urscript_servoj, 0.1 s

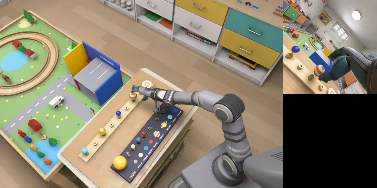R joints 6 27 18 108 -34 -20 18, 605 153 908, 42 21 -88, 80 38 47, 58, tips 12 4 104, 18 75 106, 4 75 105. Torso joints 474. Base. Camera 17 453 1970, 47 -25 -85, -53 -85 -4
servoj([0.1062, 0.4693, 0.3075, 1.8898, -0.5866, -0.3484, 0.3211])
rq_move(71)
set_thumb([0.012, 0.004, 0.104])
set_index([0.018, 0.075, 0.106])
set_middle([0.004, 0.075, 0.105])
set_torso([0.474])
set_base([0.000, 0.000, 0.0000])

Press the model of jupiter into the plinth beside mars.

servoj([0.0622, 0.5503, 0.2606, 1.8073, -0.5276, -0.3521, 0.2688])
set_thumb([0.012, 0.004, 0.105])
set_middle([0.003, 0.075, 0.105])
